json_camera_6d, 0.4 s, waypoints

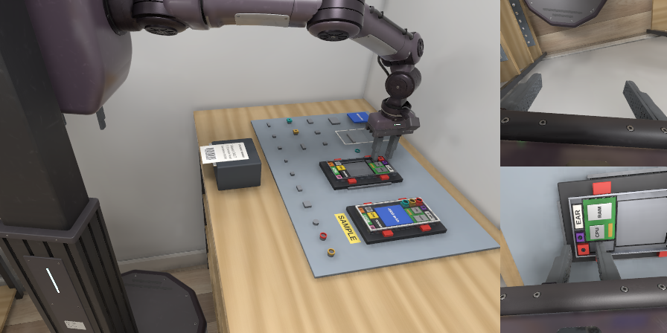R 358 -33 969, -2 80 60, -98 11 -18, 31. L -493 -127 1049, -2 80 60, -100 -7 6, 110. Base. Camera 588, 2 -80 -60
{"right": {"position": [0.358, -0.033, 0.969], "rotation": [0.203, 0.587, -0.784, -0.979, 0.105, -0.175], "gripper": 0.031}, "left": {"position": [-0.493, -0.127, 1.049], "rotation": [-0.088, 0.593, -0.801, -0.996, -0.072, 0.056], "gripper": 0.110}, "base": [0.000, 0.000, 0.000]}

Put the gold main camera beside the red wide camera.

{"right": {"position": [0.342, -0.054, 0.968], "rotation": [0.198, 0.589, -0.784, -0.980, 0.100, -0.173], "gripper": 0.028}, "left": {"position": [-0.493, -0.127, 1.049], "rotation": [-0.088, 0.593, -0.800, -0.996, -0.071, 0.056], "gripper": 0.110}, "base": [0.000, 0.000, 0.000]}
